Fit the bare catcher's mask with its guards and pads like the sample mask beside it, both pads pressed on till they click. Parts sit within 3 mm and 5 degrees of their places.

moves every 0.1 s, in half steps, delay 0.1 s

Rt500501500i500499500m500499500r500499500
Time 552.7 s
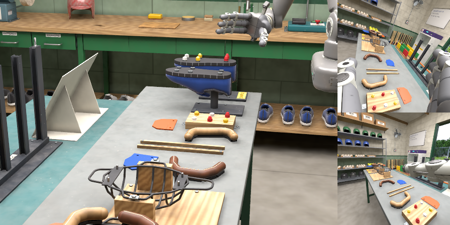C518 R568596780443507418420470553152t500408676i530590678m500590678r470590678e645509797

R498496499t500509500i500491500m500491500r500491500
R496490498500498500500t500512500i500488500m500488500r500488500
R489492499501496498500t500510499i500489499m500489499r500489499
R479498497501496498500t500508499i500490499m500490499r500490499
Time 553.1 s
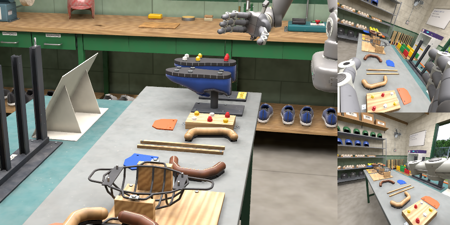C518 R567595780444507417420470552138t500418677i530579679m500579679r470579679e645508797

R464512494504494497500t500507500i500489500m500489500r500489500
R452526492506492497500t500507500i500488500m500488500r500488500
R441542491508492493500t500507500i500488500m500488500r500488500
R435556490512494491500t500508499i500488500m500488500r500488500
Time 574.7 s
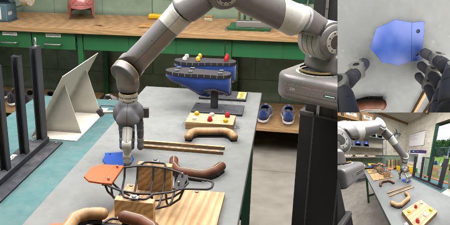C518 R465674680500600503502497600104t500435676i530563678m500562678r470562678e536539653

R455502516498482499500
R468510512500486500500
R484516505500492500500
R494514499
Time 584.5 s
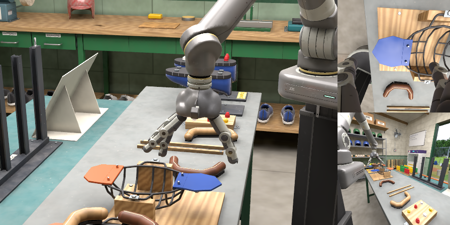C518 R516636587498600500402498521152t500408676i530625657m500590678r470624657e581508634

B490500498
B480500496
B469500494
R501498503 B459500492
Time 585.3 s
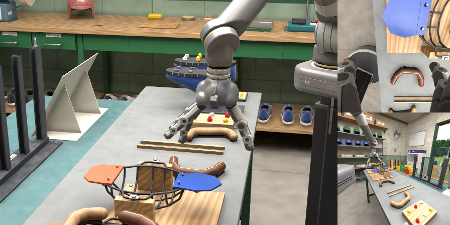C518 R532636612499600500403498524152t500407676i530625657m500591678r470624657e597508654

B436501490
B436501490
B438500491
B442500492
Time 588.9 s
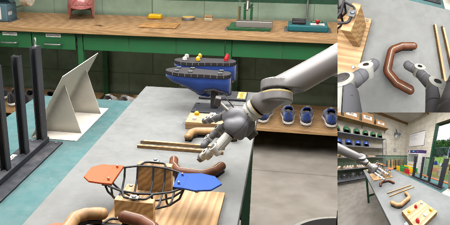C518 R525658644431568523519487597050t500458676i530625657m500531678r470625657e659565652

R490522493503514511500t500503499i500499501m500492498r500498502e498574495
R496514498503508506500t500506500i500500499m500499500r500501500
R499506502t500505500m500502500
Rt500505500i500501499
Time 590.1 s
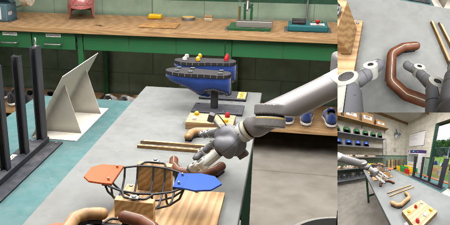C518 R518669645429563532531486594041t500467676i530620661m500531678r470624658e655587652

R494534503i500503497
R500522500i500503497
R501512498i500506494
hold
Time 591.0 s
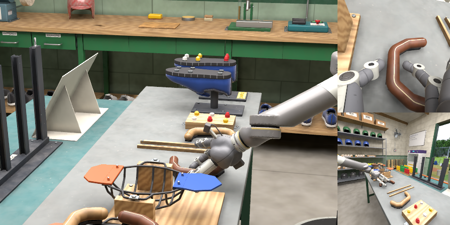C518 R516676645429563532530486594036t500469676i530619662m500529678r470624658e651593654

Rt500505500m500496500
Rt500505500m500496500
Rt500505500m500496500
Rt500502500m500496500
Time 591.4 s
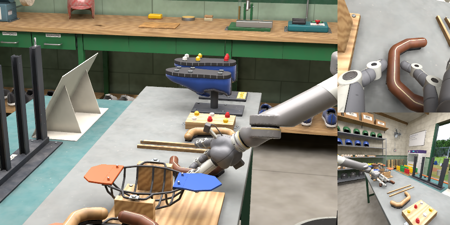C518 R516676645429563532530486594026t500475676i530619662m500524678r470624658e651593654

Rt500506498i500505496m500490497r500499500
Rt500516494i500502498m500476490r500496503
Rt500525489i500497502m500464482r500493506
Rt500526488i500493505m500463481r500494505
Ri500494504m500463482r500494504
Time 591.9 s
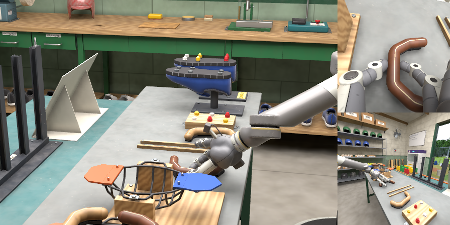C518 R516676645429563532531486594022t500477675i530617664m500522677r470617664e651593654

Rt500525489i500497502r500495504
Rm500462481r500496503
Ri500502499r500494504
R500494500r500497502
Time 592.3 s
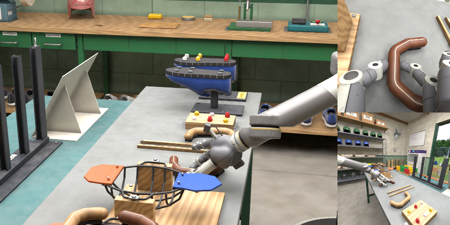C518 R516676645429563532530486594021t500477675i530606672m500522677r470611668e651593654

R500486500
R500472500500496500500i500501499r500499500
R500456500500490500500
R499438502500482500500r500497501
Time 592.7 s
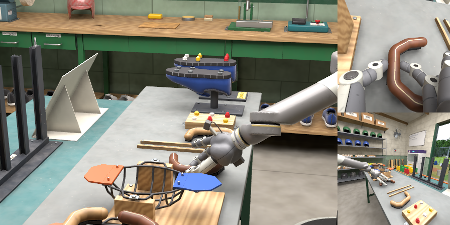C518 R516673645429563531529486595021t500477675i530608671m500522677r470607671e652590653

R501424503500474500500r500495503
R501424494500464500500r500494503
R498428483501458498500
R493436467501454498500
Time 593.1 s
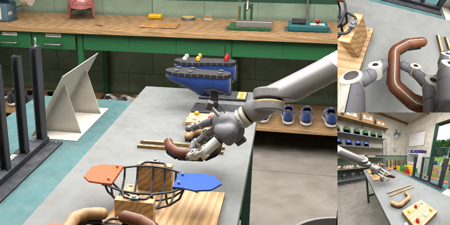C518 R516657644424563516509487599021t500477675i530603673m500522677r470602673e656570652

R489444449500450500500r500496502
R486450429500450500500
R484456412498450499500
R482460408498452499500
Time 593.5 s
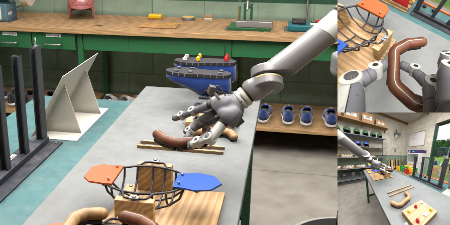C518 R514645633423563488473485595021t500477675i530603673m500522677r470597675e645544662

R482462415498454499500
R485466423498458499500
R484470432498462499500
R486474438499464497500
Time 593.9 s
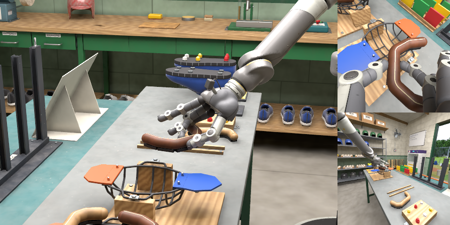C518 R511637613432563462442485580021t500477675i530603673m500522677r470596676e627534678

R486478442499466497500
R487488452498468499500
R489500462499468497500
R487506466499468497500
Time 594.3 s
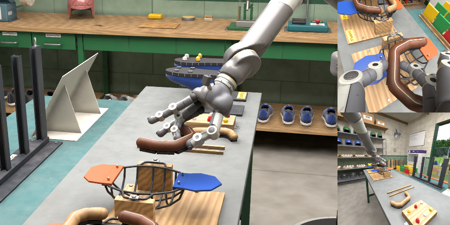C518 R509632599444563446423485563021t500477675i530603673m500522677r470596676e609536694

R485518474496466498500e418584571
R490536481496462498500e423604565
R491546488499462497500e439612553
R491550500499468497500e458602536
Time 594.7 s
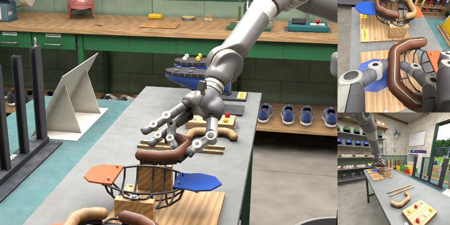C518 R508635591460563434410485540021t500477675i530603673m500522677r470596676e593552708

R494548506496478498500
R499536506496488498500
R500520504498494499500
hold
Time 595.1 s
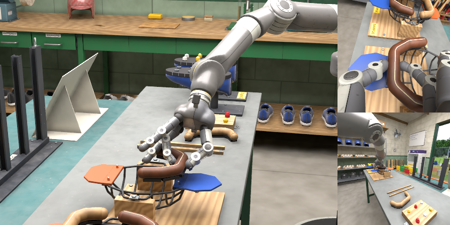C518 R507644591473563427404486524021t500477675i530603673m500522677r470596676e586569713

hold
R500500500
hold
hold
R500502500500498500500
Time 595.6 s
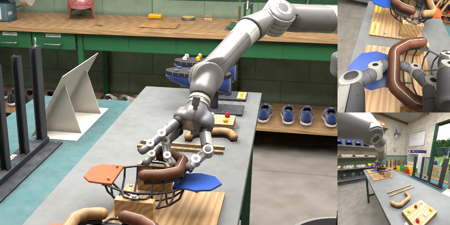C518 R507645592474563427404486523021t500477675i530603673m500522677r470596676e586570713

R499504497
R499504497501500498500
R502506496
R499508497
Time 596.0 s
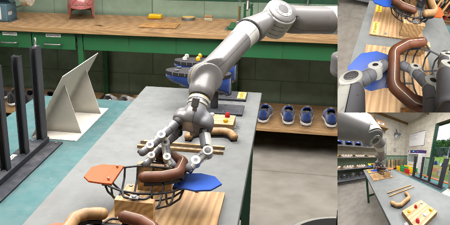C518 R507646591475563427403487522021t500477675i530603673m500522677r470596676e586572712

R499510497
R501510498
R500510500
R500510500
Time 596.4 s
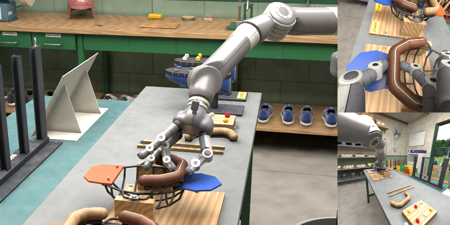C518 R506648591475563427403487522021t500477675i530603673m500522677r470596676e586573712

R501508498
hold
hold
R500506500
R500510500t500530485m500454474r500499500
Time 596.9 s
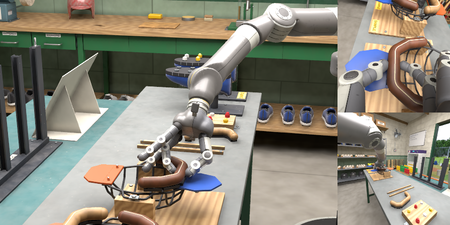C518 R506649591475563427403487522021t500477675i530603673m500522677r470596676e586574711

R500516500t500532485m500453473
R501522498m500452472r500499500
R500526500t500531485
R500530500
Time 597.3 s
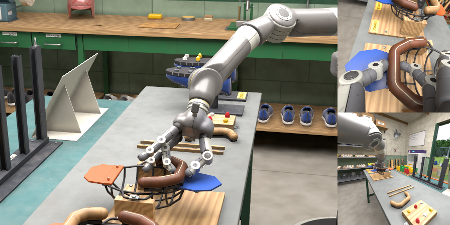C518 R506649591474563426403487522021t500478675i530603673m500522677r470595676e586575711

hold
hold
R500532500
R500536500
R501540498
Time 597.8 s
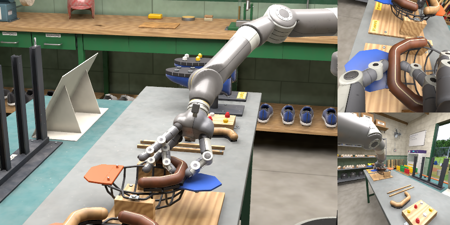C518 R506650591474562426403486522021t500478674i530603673m500522677r470595676e586576711

R501542498
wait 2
R500536500
R500532500
R500526500
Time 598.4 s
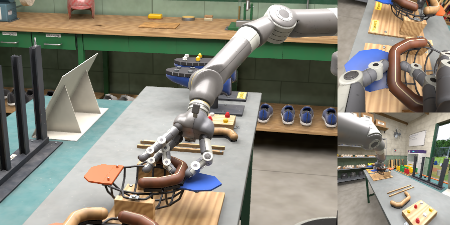C518 R507650591474562426404486522021t500478674i530603673m500522677r470595676e586576711

R500518500
R500512500
R500506500501498498500
R500502500
